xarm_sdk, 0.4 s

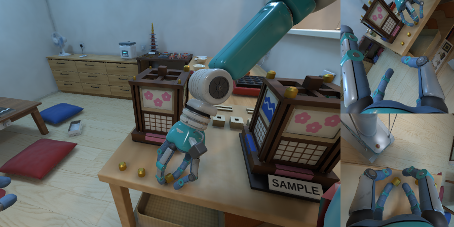R 315 -204 21, -1 50 -87, 100 5 2, 35, tips 0 -24 123, 23 0 123, 0 25 123, -23 0 122. L 403 37 105, 17 -91 -37, -98 -19 0, 28, tips 0 21 123, 95 0 110, 0 -21 123, -92 0 112. Base. Head -41 30. Camera 145 -59 311, 66 -57 -50, -65 -76 0
right.set_servo_cartesian([315.2, -204.3, 21.0, 178.6, -30.0, 93.8])
right.set_gripper_position(235)
right.move_thumb(0.0, -23.8, 123.2)
right.move_index(23.1, 0.0, 122.8)
right.move_middle(0.0, 24.5, 123.4)
right.move_ring(-23.1, 0.0, 122.0)
left.set_servo_cartesian([403.0, 37.4, 104.8, 179.7, -68.2, -79.0])
left.set_gripper_position(188)
left.move_thumb(0.0, 20.5, 122.8)
left.move_index(95.1, 0.0, 109.6)
left.move_middle(0.0, -20.7, 123.0)
left.move_ring(-91.9, 0.0, 112.3)
base.move(0.0, 0.0, 0.0)
head.move(-40.7, 29.9)

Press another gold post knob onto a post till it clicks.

right.set_servo_cartesian([314.7, -204.7, 26.0, 178.6, -30.0, 93.7])
right.set_gripper_position(237)
right.move_thumb(0.0, -23.9, 123.2)
right.move_index(23.9, 0.0, 123.4)
right.move_middle(0.0, 24.0, 123.5)
right.move_ring(-34.1, 0.0, 124.5)
left.set_servo_cartesian([403.2, 37.2, 104.8, 179.3, -68.1, -78.6])
left.set_gripper_position(186)
left.move_index(97.1, 0.0, 107.6)
left.move_middle(0.0, -20.8, 123.0)
left.move_ring(-95.4, 0.0, 108.9)
